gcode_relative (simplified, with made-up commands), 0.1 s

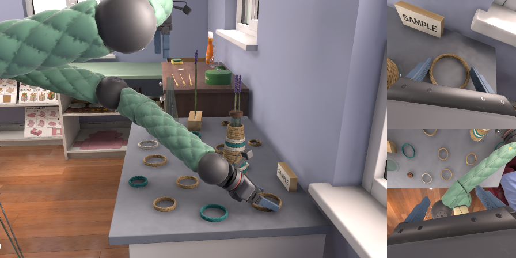R 740 -5 414, 0 0 -100, 0 -100 0, 110. L 968 -353 18, 82 -3 -57, -4 -100 0, 93. Base. Camera 462 -1205 574, 29 90 -33, 95 -31 0

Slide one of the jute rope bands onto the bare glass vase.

T2 G91 G1 X-0.8 Y-0.1 Z4.5 A0.0 B0.0 C0.0 S85.0
